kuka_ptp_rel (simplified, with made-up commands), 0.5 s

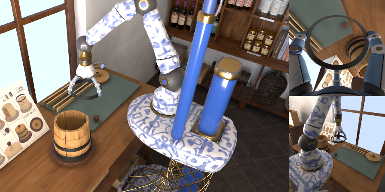R joints 14 28 35 113 -23 45 -85, 465 104 219, 1 -1 -100, -49 87 -1, 142, tips 0 -85 144, 73 42 144, -73 42 144. Torso joints 591. Base. Camera -247 978 1049, 32 -73 -61, -88 -47 10

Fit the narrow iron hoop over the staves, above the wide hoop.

PTP_REL {A1 -16.16, A2 -0.40, A3 2.16, A4 -2.85, A5 0.47, A6 3.71, A7 16.95}
GRIP(138.0)
SET_middle({middle_x -1.2, middle_y -0.2, middle_z 1.0})
